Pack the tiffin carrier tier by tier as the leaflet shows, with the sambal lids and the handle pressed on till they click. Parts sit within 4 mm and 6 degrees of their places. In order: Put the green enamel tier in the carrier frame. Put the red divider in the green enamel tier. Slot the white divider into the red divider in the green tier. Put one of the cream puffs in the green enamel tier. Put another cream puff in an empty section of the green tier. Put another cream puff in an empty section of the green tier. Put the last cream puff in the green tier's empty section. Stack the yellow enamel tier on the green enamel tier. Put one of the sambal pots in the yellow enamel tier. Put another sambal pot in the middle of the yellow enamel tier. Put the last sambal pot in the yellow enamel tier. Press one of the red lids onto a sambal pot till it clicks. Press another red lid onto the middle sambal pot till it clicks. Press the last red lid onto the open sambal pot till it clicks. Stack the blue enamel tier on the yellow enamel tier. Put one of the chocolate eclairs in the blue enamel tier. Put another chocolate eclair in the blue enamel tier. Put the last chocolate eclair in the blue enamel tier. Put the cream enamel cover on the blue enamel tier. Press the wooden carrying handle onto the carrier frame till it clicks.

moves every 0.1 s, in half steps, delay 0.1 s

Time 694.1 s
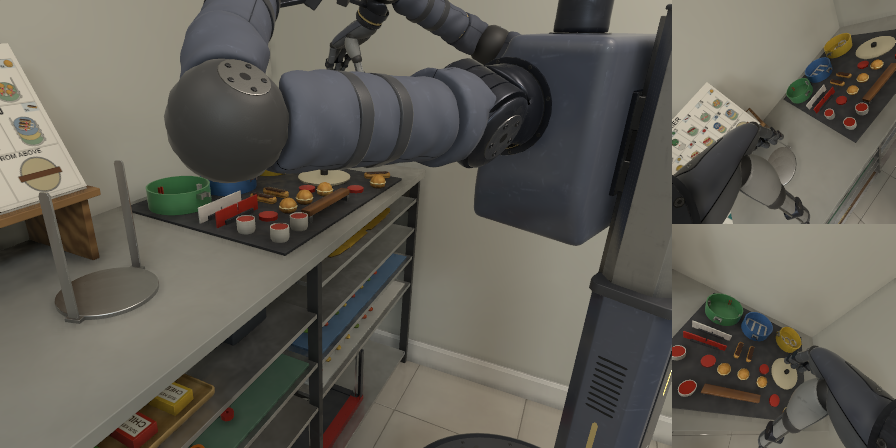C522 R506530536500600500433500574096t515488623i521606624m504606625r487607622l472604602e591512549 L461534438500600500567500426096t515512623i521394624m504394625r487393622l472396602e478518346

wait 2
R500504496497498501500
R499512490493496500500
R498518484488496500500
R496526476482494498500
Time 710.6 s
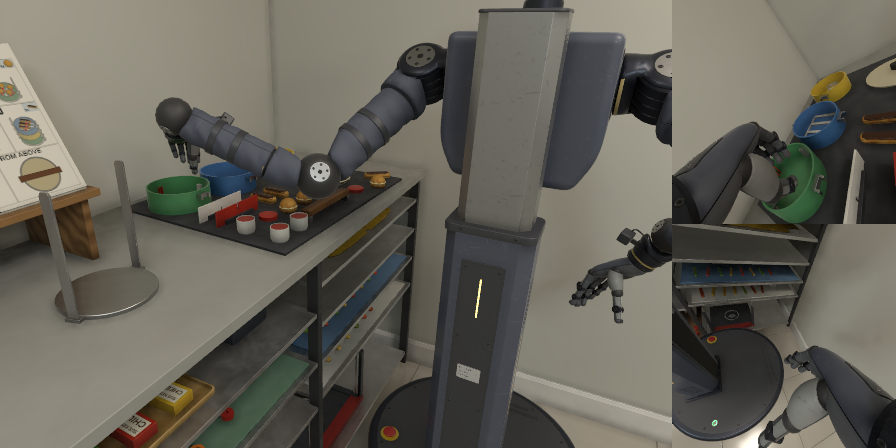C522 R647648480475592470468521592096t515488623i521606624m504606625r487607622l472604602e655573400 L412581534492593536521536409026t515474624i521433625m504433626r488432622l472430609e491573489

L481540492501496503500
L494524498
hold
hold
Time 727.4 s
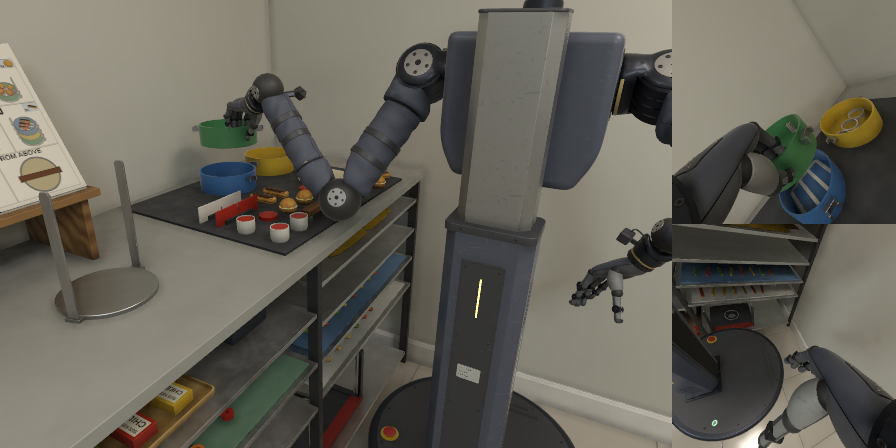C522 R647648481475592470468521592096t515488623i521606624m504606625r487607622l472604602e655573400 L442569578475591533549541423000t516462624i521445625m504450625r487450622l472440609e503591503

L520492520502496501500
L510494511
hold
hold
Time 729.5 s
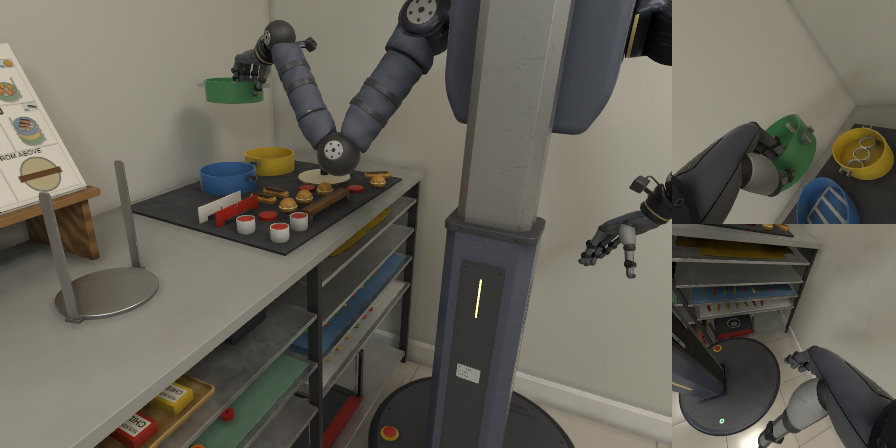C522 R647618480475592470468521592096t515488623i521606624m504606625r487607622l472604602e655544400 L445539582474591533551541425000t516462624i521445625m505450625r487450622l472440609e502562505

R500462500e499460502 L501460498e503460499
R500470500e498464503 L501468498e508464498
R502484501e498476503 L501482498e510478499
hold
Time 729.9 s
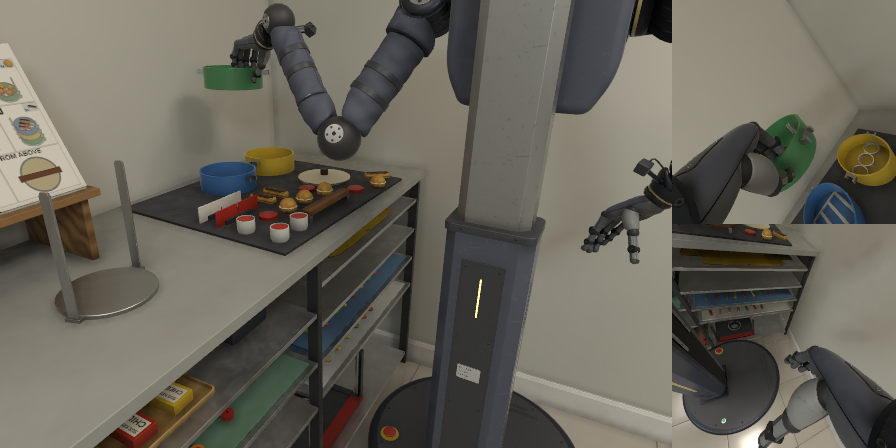C522 R647611481475592470468521592096t515488623i521606624m504606625r487607622l472604602e655537400 L445531582474591533551542424000t516462624i521445625m505450625r487450622l472440609e503555505

Lt497485494r501506497
R501498498 L502496501
hold
hold
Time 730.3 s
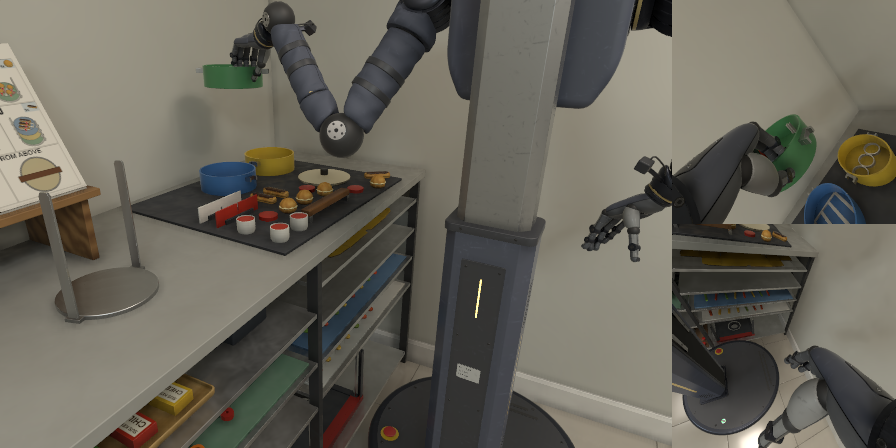C522 R647611481475592470468521592096t515488623i521606624m504606625r487607622l472604602e655536400 L445531582474591533551542425000t515463624i521445625m505450625r487451622l472440609e503555505

B500500502
B500500508
B500500517
Lt498484494m499501499 B500500527
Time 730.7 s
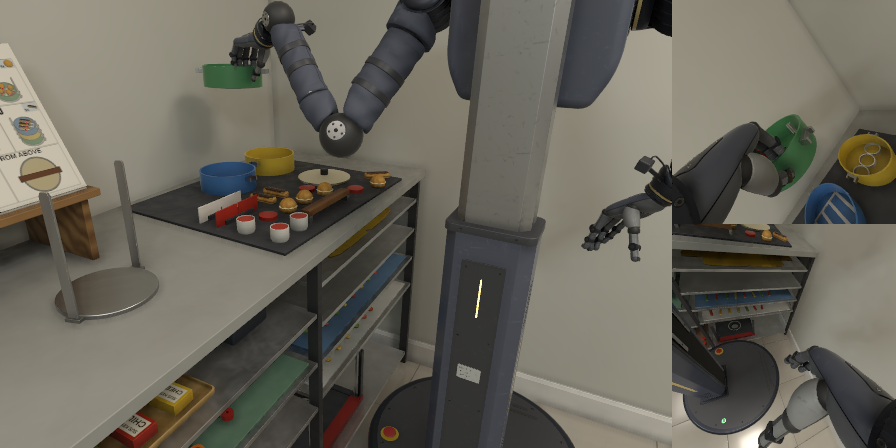C522 R647611481475592470466521592096t515488623i521606624m504606625r487607622l472604602e656536402 L444531580474591532552542425000t515463624i521445625m505450625r487451622l472440609e503555503

L499498497 B500500536
R500500500 B500500545
L499498497 B500500552
B500500559
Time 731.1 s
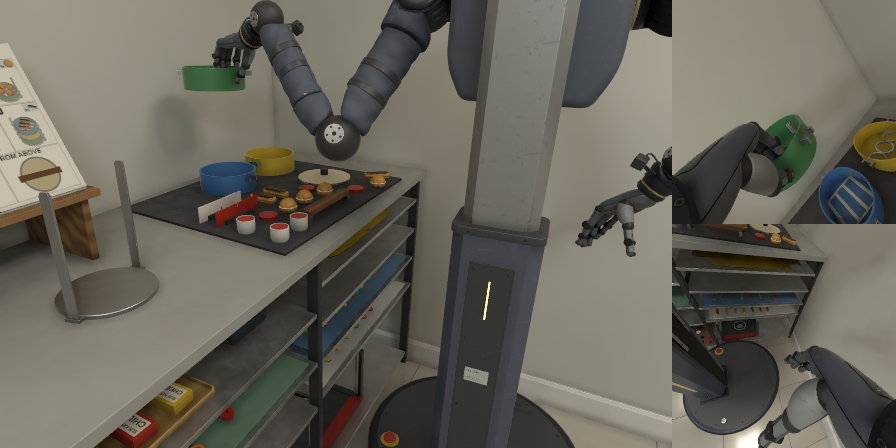C522 R647611487478592468458521588096t515488623i521606624m504606625r487607622l472604602e663536408 L435531566471591530559542430000t515463624i521445625m504449625r487450622l472440609e501555496

L499496497 B500500565
B500500571
B500500575
R500500500 L501498498 B500500579
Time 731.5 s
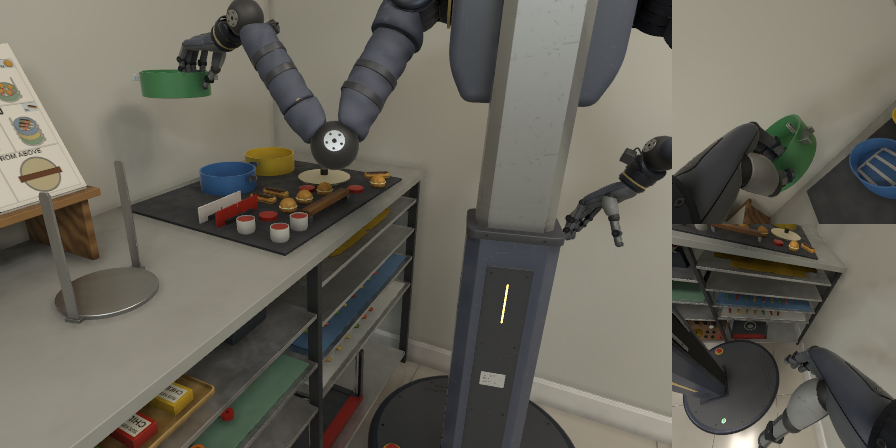C522 R644611499486592464440521577096t515488623i521606624m504606625r487607622l472604602e678537428 L420531530465591523572542445000t515463624i521445625m504449625r487451622l472440609e500555473

B500500581
B500500583
B500500583
B500500583
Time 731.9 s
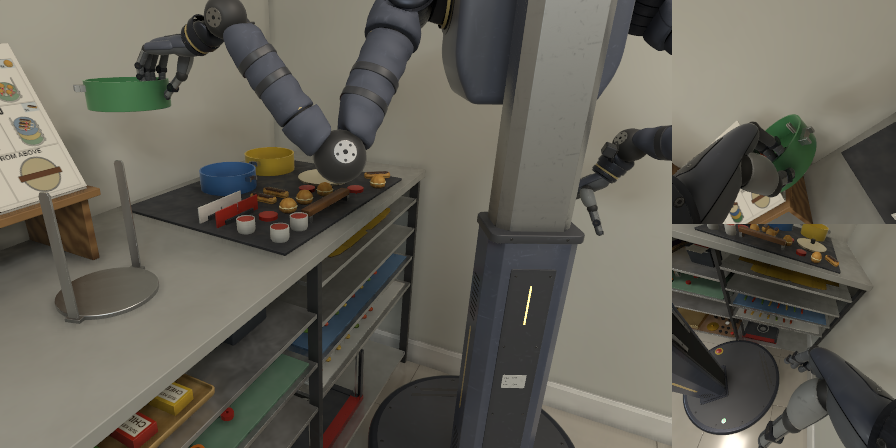C522 R637611512495592461423521560096t515488623i521606624m504606625r487607622l472604602e688537452 L413531488461591514584542464000t515463624i521445625m504449625r487451622l472440609e504555452

Lt497484494m500501500r502507496 B500500581
B500500579
B500500575
Li499510496r501506497 B500500570
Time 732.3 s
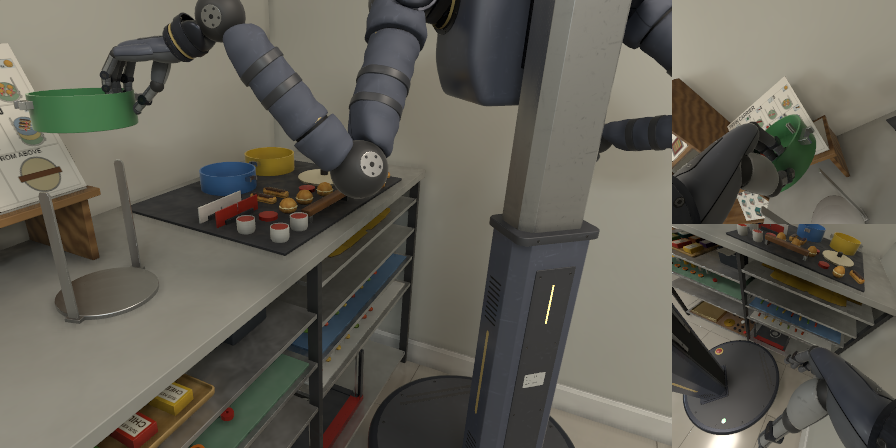C522 R628611523504592461411521540096t515488623i521606624m504606625r487607622l472604602e692537476 L417531446459591504590542485000t515463624i521445625m503449625r488451621l472440609e513555433

B500500564
B500500558
B500500551
L501498503 B500500544
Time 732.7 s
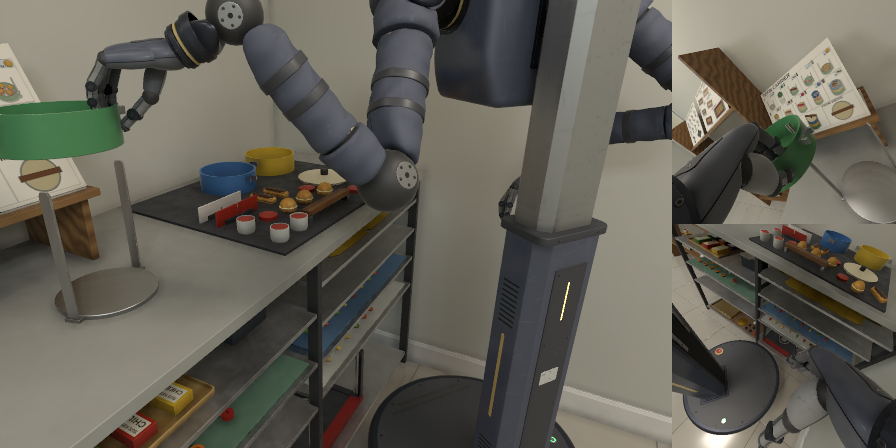C522 R620611530512592463405521523096t515488623i521606624m504606625r487607622l472604602e691537494 L426531414459591496591542502000t515463624i521445625m503449625r487451622l472440609e523555421

B500500535
B500500526
L501496503 B500500517
L500496504 B500500508
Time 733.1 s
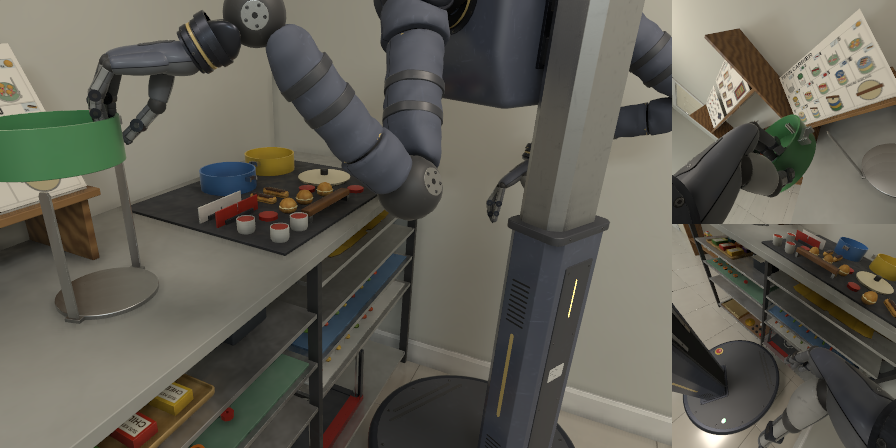C522 R615611532515592464403521513096t515488623i521606624m504606625r487607622l472604602e690537503 L433531399459591492590542511000t515463624i521445625m503449625r487451622l472440609e528555416

hold
hold
hold
hold
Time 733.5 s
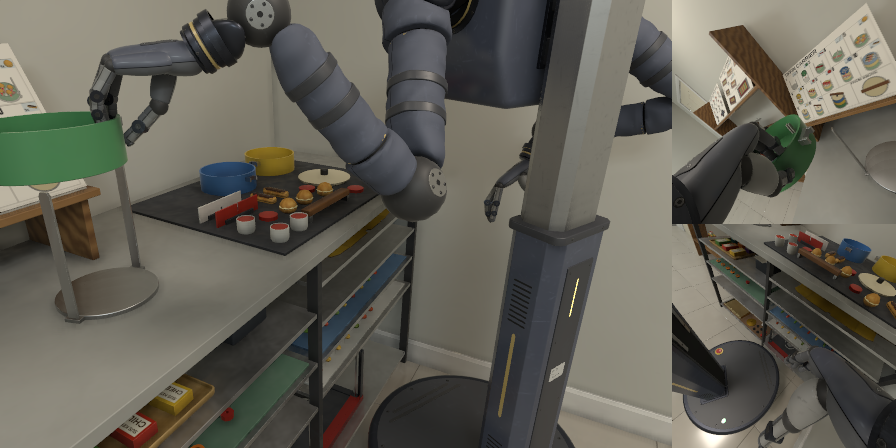C522 R615611533515592464403521513096t515488623i521606624m504606625r487607622l472604602e690537503 L434531398459591492590542511000t515463624i521445625m503449625r487451622l472440609e528555415

L496498514499498502500
L489500531499496502500
L481500552499494502500
L477502566498494503500
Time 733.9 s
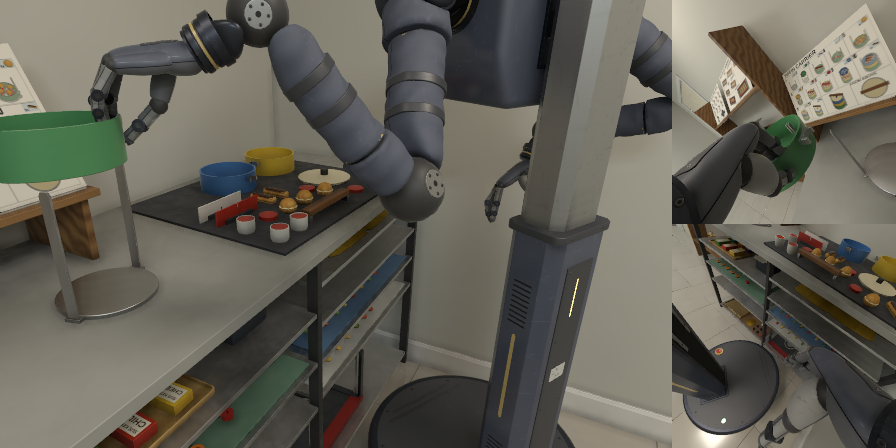C522 R615611533515592464403521513096t515488623i521606624m504606625r487607622l472604602e690537503 L432531403459591491590542513000t515463624i521445625m503449625r487451622l472440609e526556417

L470504583496492502500
L464506596496490502500
L463506602498488503500
L461514604498488503500
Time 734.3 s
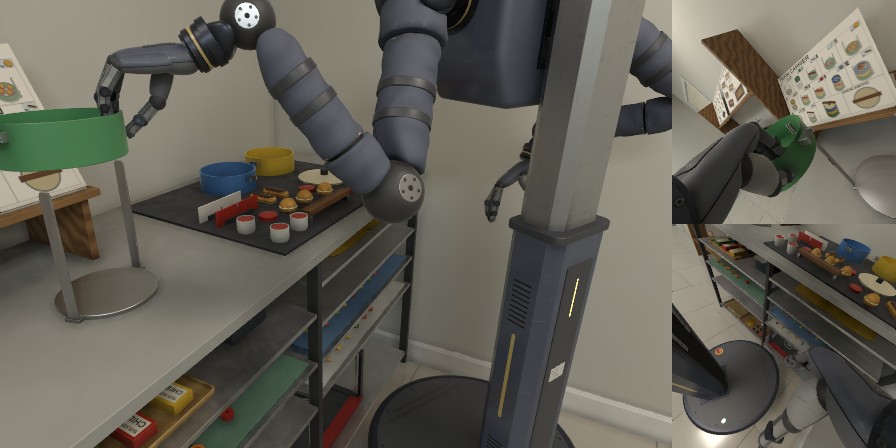C522 R615611533515592464403521513096t515488623i521606624m504606625r487607622l472604602e690537503 L425533421459590486588543518000t515463624i521445625m503449625r487451622l472440609e517560425

L461524604498488503500
L462532599498488503500e462512547
L468546586497490501500e480512542
L474558569497492501500e498516539
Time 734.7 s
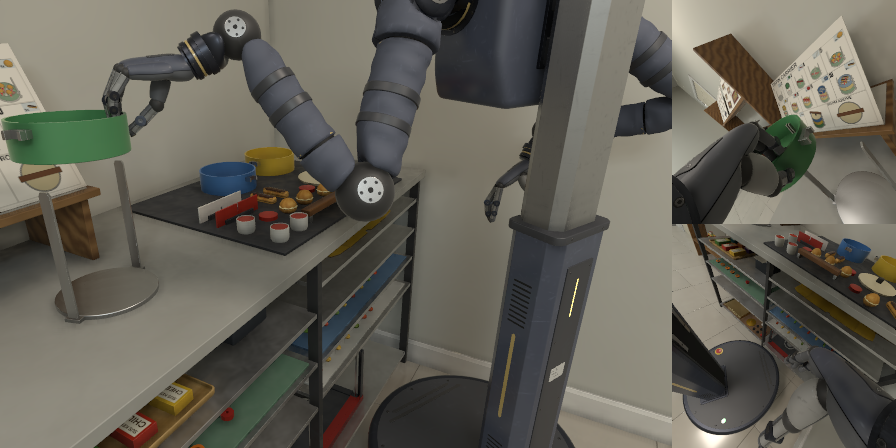C522 R615611533515592464403521513096t515488623i521606624m504606625r487607622l472604602e690537503 L416539442459589481586544526000t515463624i521445625m503449625r487451622l472440609e510563435

L484560547e517516532
L492554528499498502500e526514519
L498542511e525508509
L501528503e519506503
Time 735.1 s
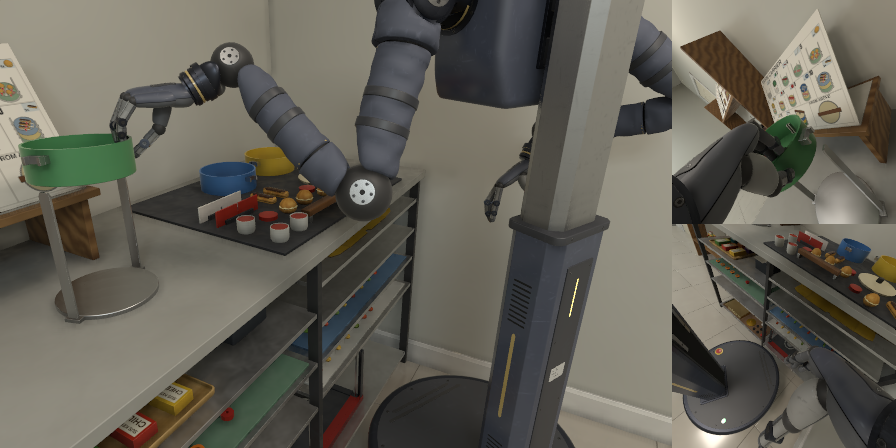C522 R615611533515592464403521513096t515488623i521606624m504606625r487607622l472604602e690537503 L413551451460589479585544528000t515463624i521445625m503449625r487451622l472440609e514565440

L502514501e512502500
hold
hold
hold
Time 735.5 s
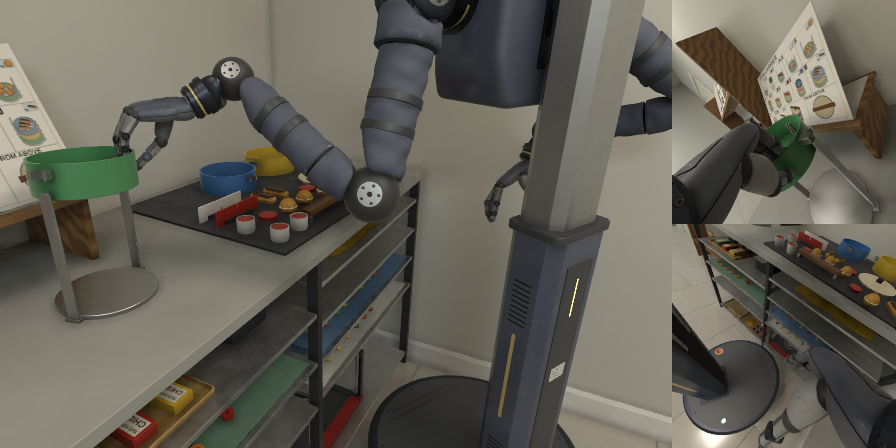C522 R615611533515592464403521513096t515488623i521606624m504606625r487607622l472604602e690537503 L413554451460589479585544528000t515463624i521445625m503449625r487451622l472440609e515566440

hold
L501502498501498506500
L499506497503498507500
L501510498
L500508500
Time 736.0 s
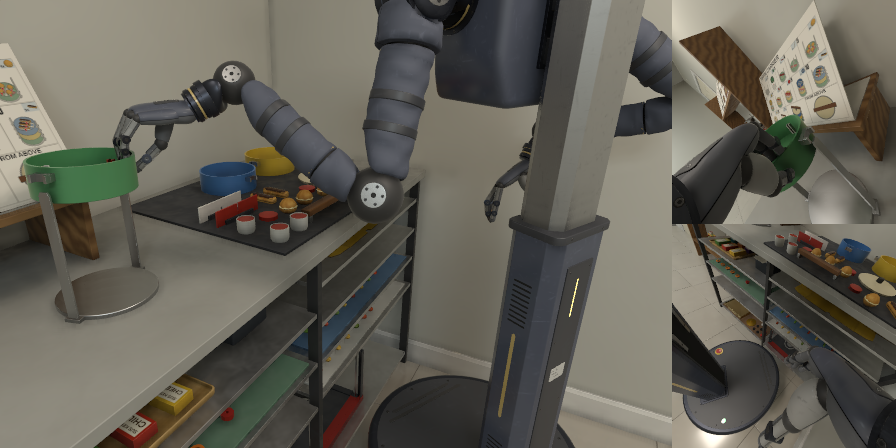C522 R615611533515592464403521513096t515488623i521606624m504606625r487607622l472604602e690537503 L413556451458589481584546530000t515463624i521445625m503449625r487451622l472440609e517566440

L500508500
L502506501
L502506504
L502504504
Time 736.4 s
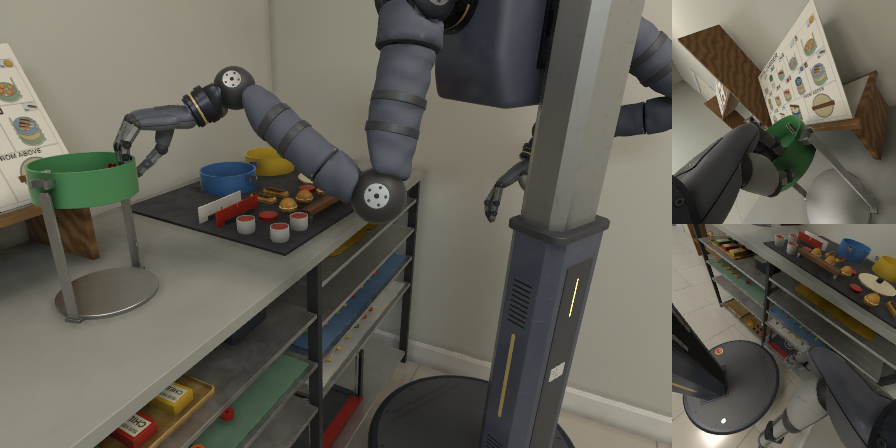C522 R615611533515592464403521513096t515488623i521606624m504606625r487607622l472604602e690537503 L413558451458589481584546530000t515463624i521445625m503449625r487451622l472440609e518567440

L501504503
L500504500
L500506500502500501500
L501508498504500500500
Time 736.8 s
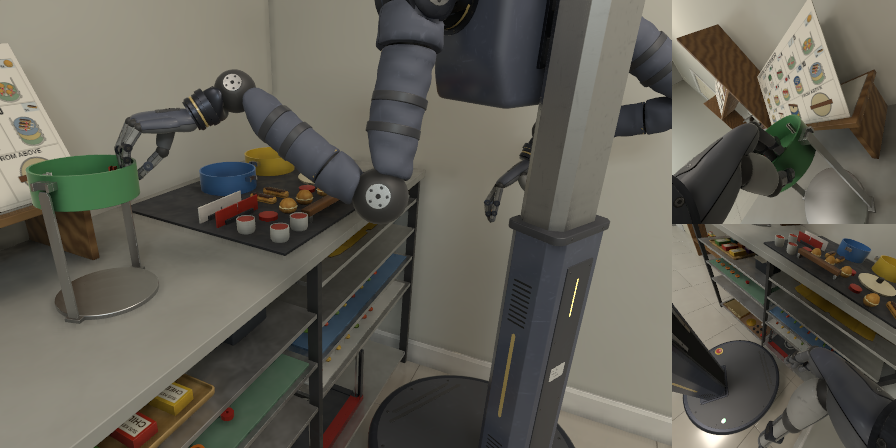C522 R615611533515592464403521513096t515488623i521606624m504606625r487607622l472604602e690537503 L413559451458589481584546530000t515463624i521445625m503449625r487451622l472440609e519567441

L501508498507500500500
L501506498
L501502498502500501500
hold
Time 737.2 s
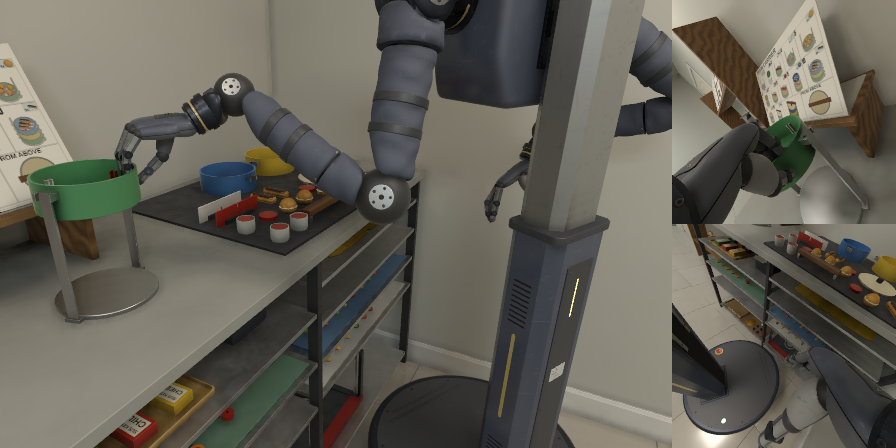C522 R615611533515592464403521513096t515488623i521606624m504606625r487607622l472604602e690537503 L413561451459590485584544532000t515463624i521445625m503449625r487451622l472440609e520567441

hold
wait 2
L500514500
L500530500e515502495
L502550501500500500500e518496476
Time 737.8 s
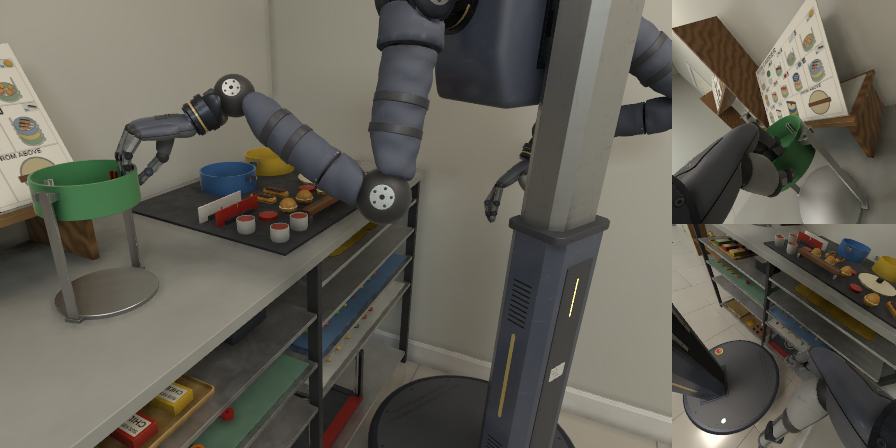C522 R615611533515592464403521513096t515488623i521606624m504606625r487607622l472604602e690537503 L413563451459590484584544532000t515463624i521445625m503449625r487451622l472440609e522567441

L502560501e522494474
L501566498e522494481
L502568501e517492478
L502568501e515494484
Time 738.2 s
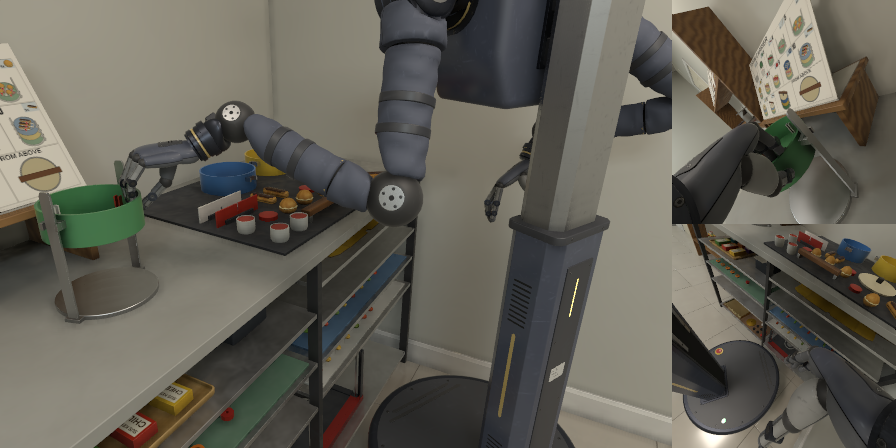C522 R615611533515592464403521513096t515488623i521606624m504606625r487607622l472604602e690537503 L413577451459590485584544532000t515463624i521445625m503449625r487451622l472440609e526566435

L500568500502500501500e510494485
L502568501e505494484
L503564499e506498494
L503554499e506502506
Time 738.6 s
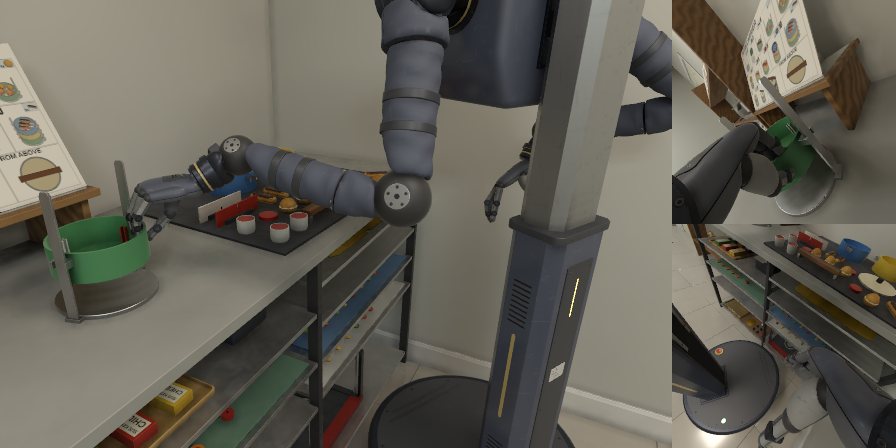C522 R615611533515592464403521513096t515488623i521606624m504606625r487607622l472604602e690537503 L413590451459590486584543533000t515463624i521445625m503449625r487451622l472440609e527565433

L502542501e500500500
L502528501e494496491
L500518500e492494487
L500514500
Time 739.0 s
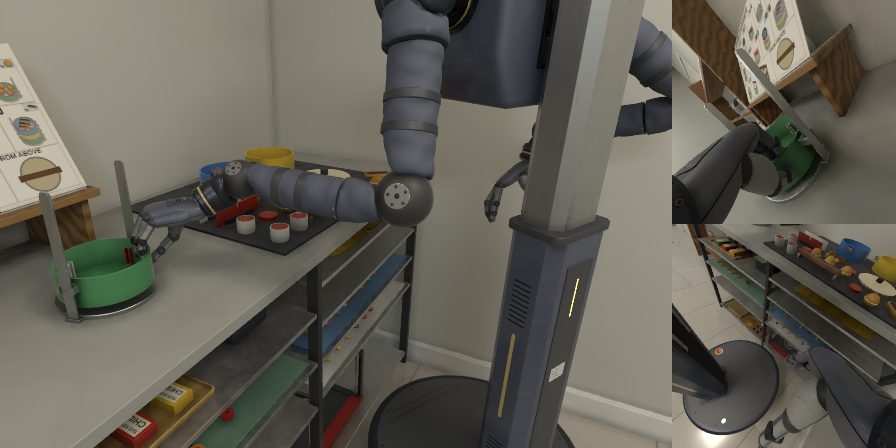C522 R615611533515592464403521513096t515488623i521606624m504606625r487607622l472604602e690537503 L413600452459590486584543533000t515463624i521445625m503449625r487451622l472440609e527564432

L501512498500500500500t498488496i500507497m501500500r501505498
Lt499496499i500503499m501500500r500502499
L502502501t500501500i500499500m500499500r500499500l500499500
Lt500502500i500498500m499498500r500498500l500498500
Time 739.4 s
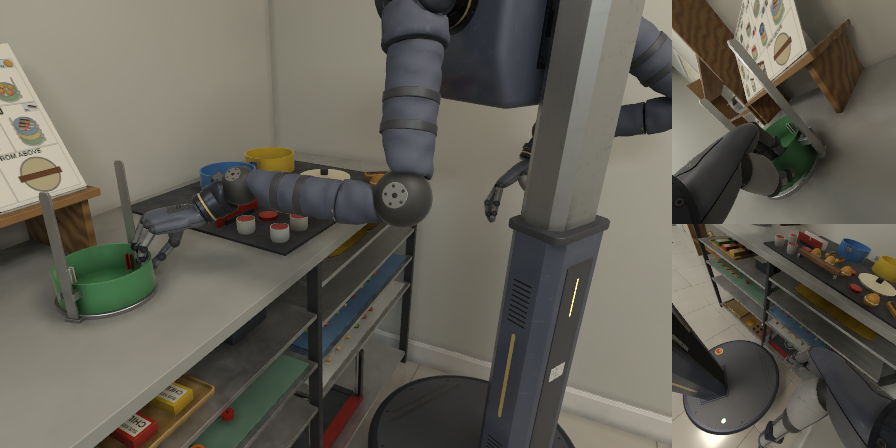C522 R615611533515592464403521513096t515488623i521606624m504606625r487607622l472604602e690537503 L413602451459590486584543533001t515463624i521445625m504449625r487450622l472440609e527564432

Lt500503500i500497500m499496500r500496500l500497500
Lt500504500i500496500m499495500r500496500l500495500
L500500500t500509500i500492500m500488500r501490500l500492500
Lt500506500i500494500r501492499l501496500
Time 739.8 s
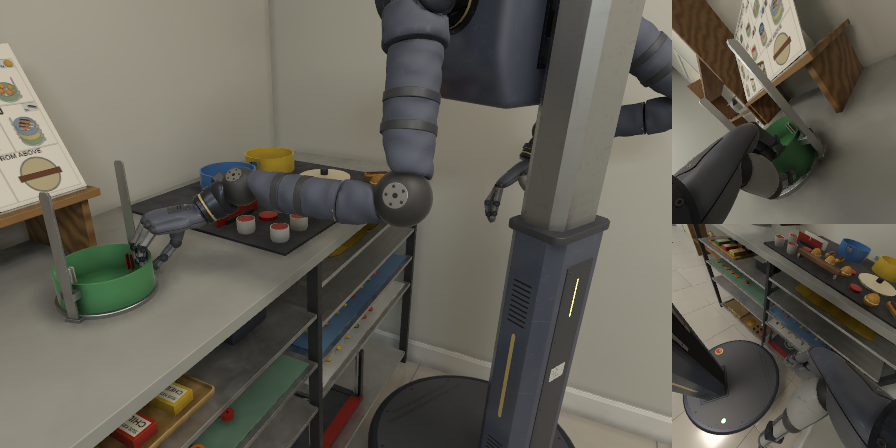C522 R615611533515592464403521513096t515488623i521606624m504606625r487607622l472604602e690537503 L413603451459590486584543533010t515467624i521440625m503444625r487445622l472435609e527565432

Lt500503500m501493500r501492499
Lr500494500
L500496500
L500482500
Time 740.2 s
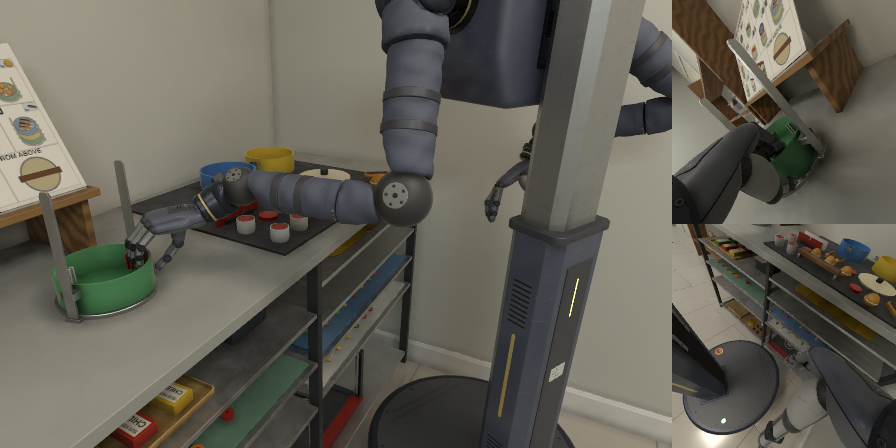C522 R615611533515592464403521513096t515488623i521606624m504606625r487607622l472604602e690537503 L413603451459590486584543533022t515472624i521435625m504435625r488436621l473432609e527565432

L500468500
L500466500
L500470500
L498482499
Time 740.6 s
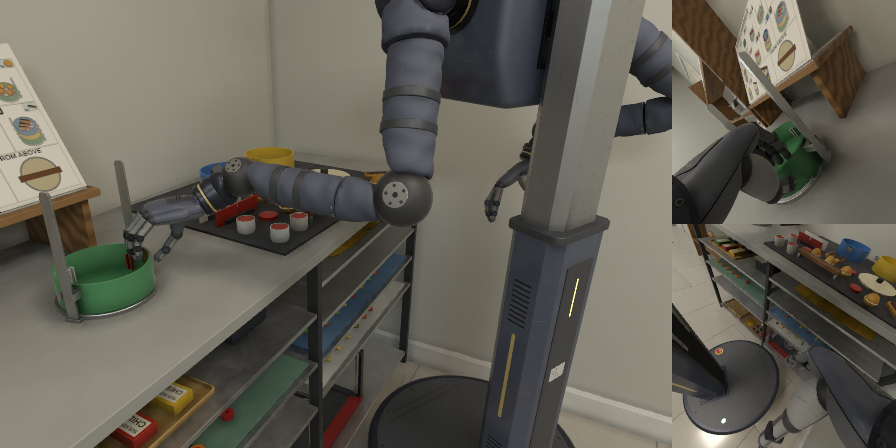C522 R615611533515592464403521513096t515488623i521606624m504606625r487607622l472604602e690537503 L413597451459590486584543533022t515472624i521435625m504435625r488434622l473433609e526564430

hold
L500500500
hold
Li500499500
Lt500504501i500494502m500497501r500501500
Lt500516503i501481503m500487503r501512493l501505499
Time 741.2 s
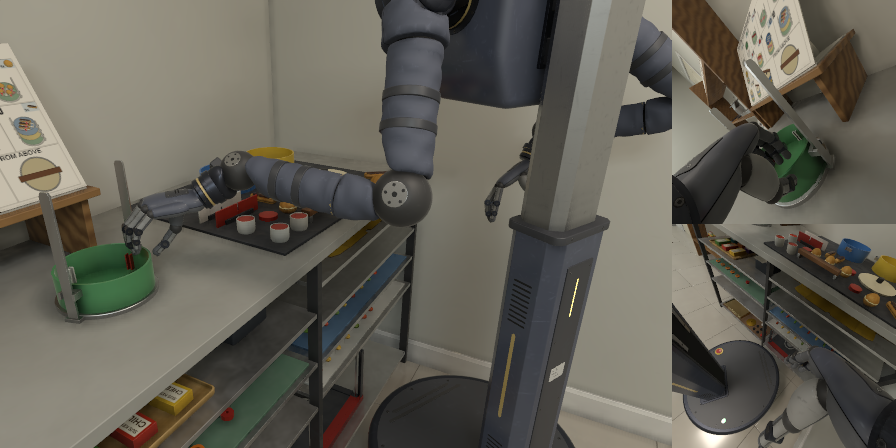C522 R615611533515592464403521513096t515488623i521606624m504606625r487607622l472604602e690537503 L413595451459590486584543533024t515473624i521433626m504434625r488434622l473433609e526564430

Lt500529501i502472501m501473502r502522476l504519489
Lt500531498i502468497m502468500r502524457l507527471
Lt500524496m502473497r503513458l505521461
Lr500501473l502507466
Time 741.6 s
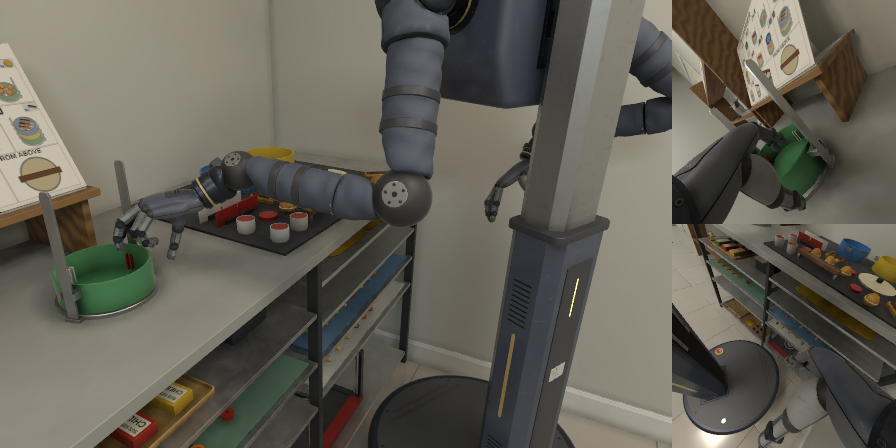C522 R615611533515592464403521513096t515488623i521606624m504606625r487607622l472604602e690537503 L413595451459590486584543533093t515506624i523397625m506400627r491462578l479461579e526564430

Lr499499492l500500481
Lr500500498
Li500499500r500500498
L502494504r500499497l500500499
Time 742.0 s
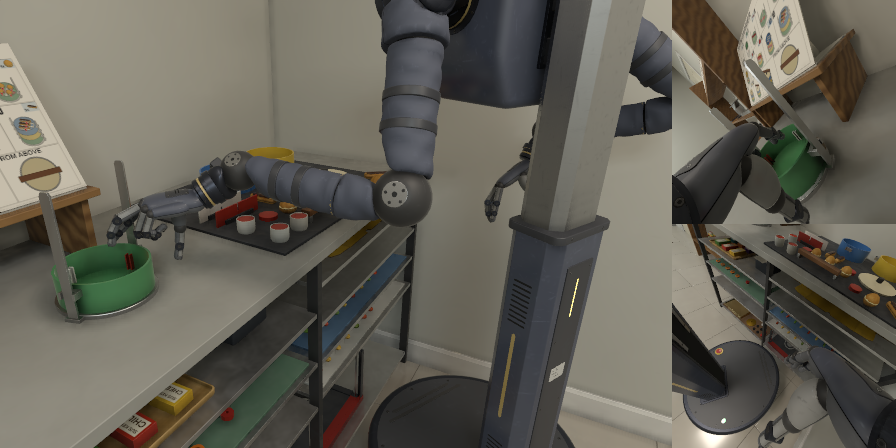C522 R615611533515592464403521513096t515488623i521606624m504606625r487607622l472604602e690537503 L413595451459590486584543533096t515512623i523395624m506394625r490460568l479461560e526564430

L504484512499504497500r500500498
L510478528502510494500t500488502i500507501m500508501r500500499
L518478550504518491500t500483502i500512501m500513501e490488479
L524482570503526488500t500485501m500512500
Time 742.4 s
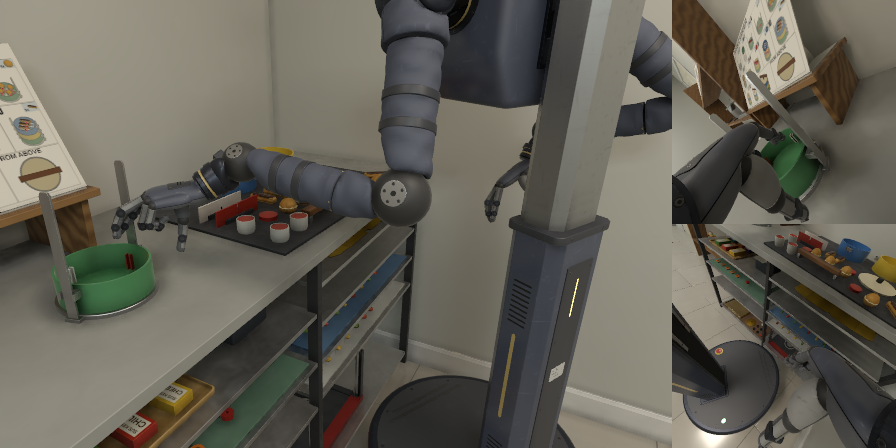C522 R615611533515592464403521513096t515488623i521606624m504606625r487607622l472604602e690537503 L415591458462592490588539527084t515502625i523403627m506401626r490460567l479461560e525563428

L528486582503532485500t500489500i500505499m500511500
L531490592504534483500t500489500i502507499m500511500
L531494596502534482500t500486500i501509500m500512500
L531498596502534482500t500488500i500509500m500512500e459492497
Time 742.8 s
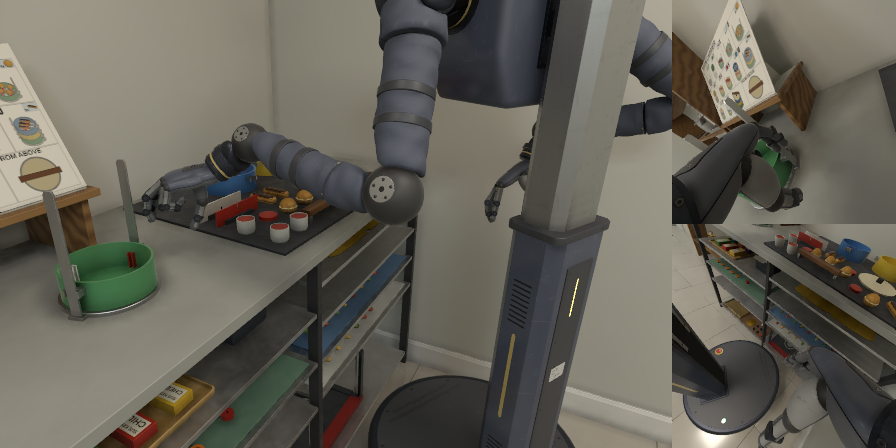C522 R615611533515592464403521513096t515488623i521606624m504606625r487607622l472604602e690536503 L422589477472596499596528505056t515486625i524414626m506416626r490460567l479461560e520561426

L530500593499534483500t500491500i500511500m500512500
L531500592499534483500t500491500i500511500m500513500
L531500592498534482500t500491500i500512500m500513500
L530500593498534482500t500494500i500513500m500506500
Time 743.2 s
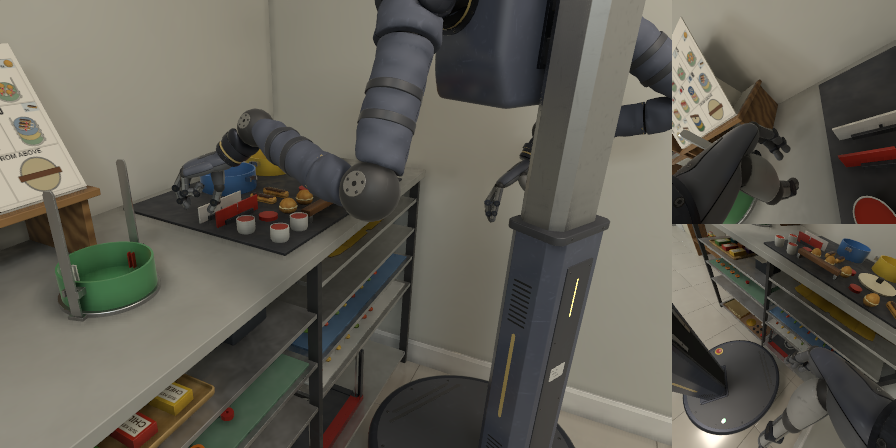C522 R615611533515592464403521513096t515488623i521606624m504606625r487607622l472604602e690537503 L429590497484599503597516481029t515474625i524427626m506432626r490460567l479461560e511560428

L530502593496534483500t500495499i500507499m500505499
L531502589495532485500t500499499i500504499m500501499
L525500578494528487500t500496499i500502499m500504499r500500499l500500499
L521498564496522488500t500501500i500501500m500501500l500500499
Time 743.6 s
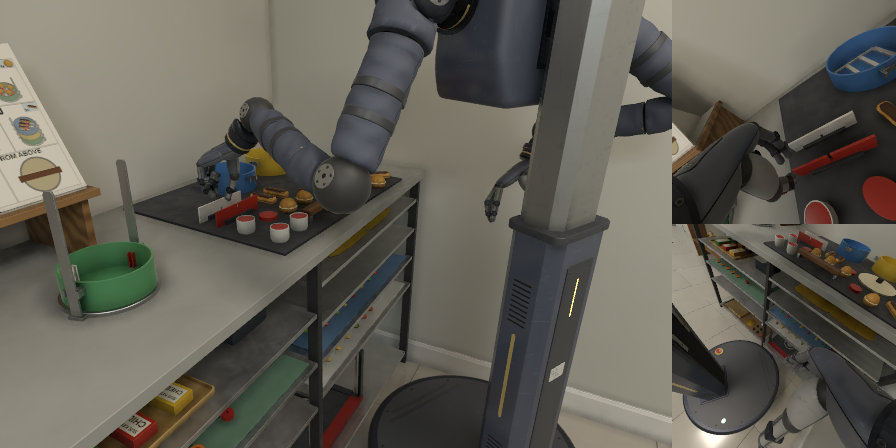C522 R615611533515592464403521513096t515488623i521606624m504606625r487607622l472604602e690537503 L435590514495600502592505461019t515470624i524435625m506436625r490460566l479461560e503560434

L514500545498516492500t500498500i500501500m500501500
L509500527500510496500t500501501l500500501
Lt500497500i500501500m500502500l501500500
L502500501500502500500t500499500m500500501
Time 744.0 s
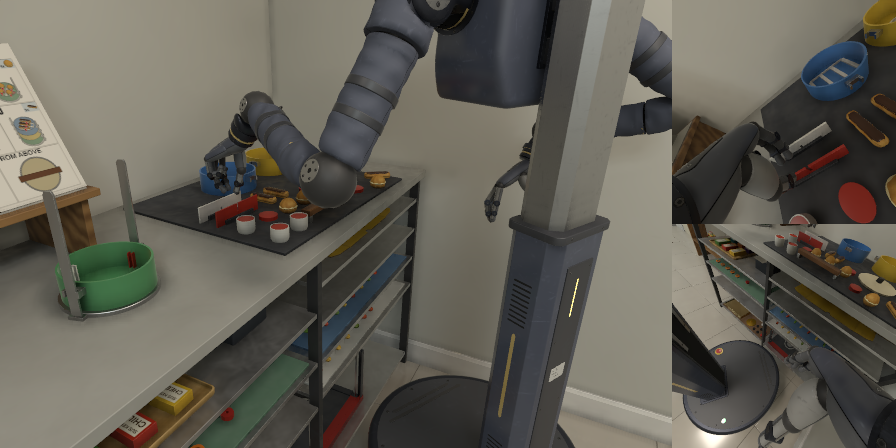C522 R615611533515592464403521513096t515488623i521606624m504606625r487607622l472604602e690537503 L438590522500600500587500451016t515469624i524437625m506438625r490460566l479461559e497560441

Li500501500
Lt500501500m500499500
Ll500500501
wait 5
L499502502
hold
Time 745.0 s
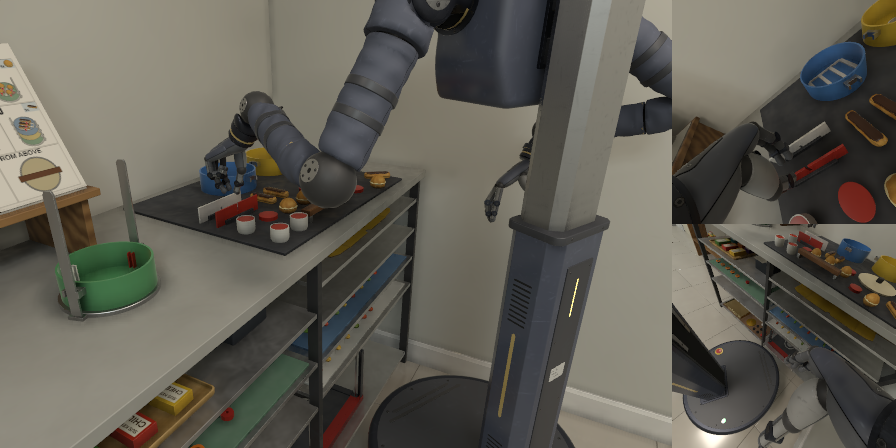C522 R615611533515592464403521513096t515488623i521606624m504606625r487607622l472604602e690537503 L438590522500600500587500451016t515469624i524438625m506438625r490460566l479461560e497560441

L500500500
hold
L500500500
L500512500
L500526500
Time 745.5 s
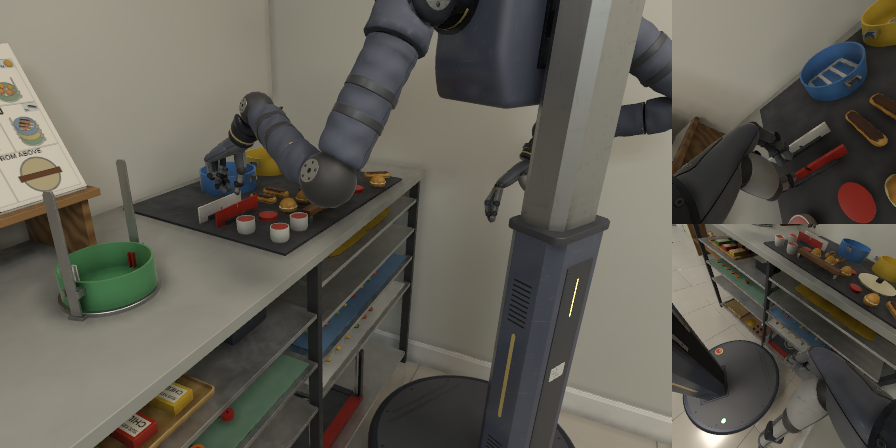C522 R615611533515592464403521513096t515488623i521606624m504606625r487607622l472604602e690537503 L438591522500600500587500451016t515469624i524438625m506438625r490460566l479461560e497560441

L500542500e506502494
L498550499e508502495
L498544499e510504499
L500532500500500500500e511506502
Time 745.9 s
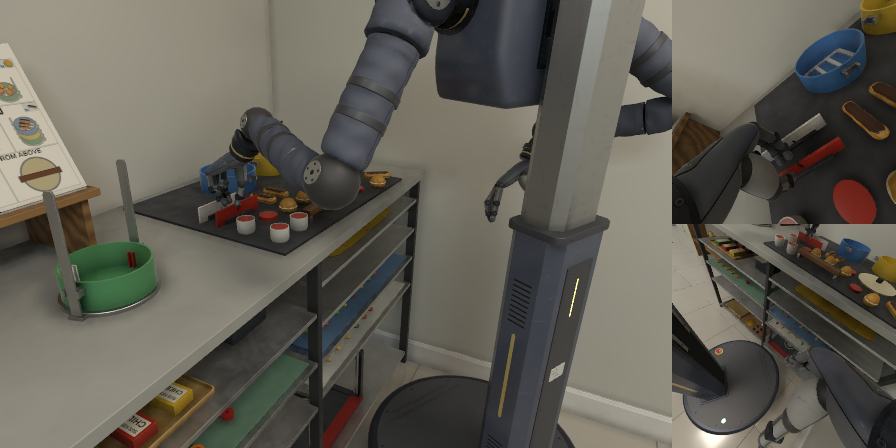C522 R615611533515592464403521513096t515488623i521606624m504606625r487607622l472604602e690537503 L438601522500600500587500451016t515469624i524438625m506438625r490460566l479461560e499561440

L500518500
hold
hold
Lt500498500i500501500m500502500
Lt500495500i500504500m500505500
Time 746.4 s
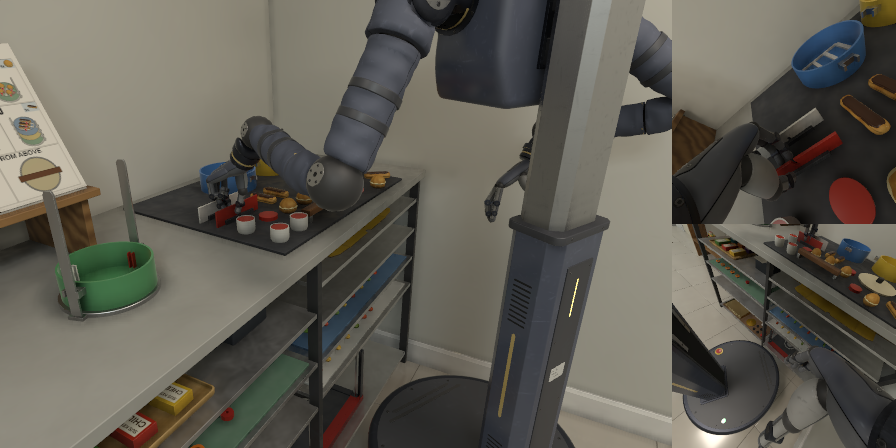C522 R615611533515592464403521513096t515488623i521606624m504606625r487607622l472604602e690537503 L438603522500600500587500451016t515469624i524438625m506438625r490460566l479461560e500561440

hold
Lt500496500i500504500m500505500
Lt500496500i500504500m500505500
Lt500496500i500504500m500505500
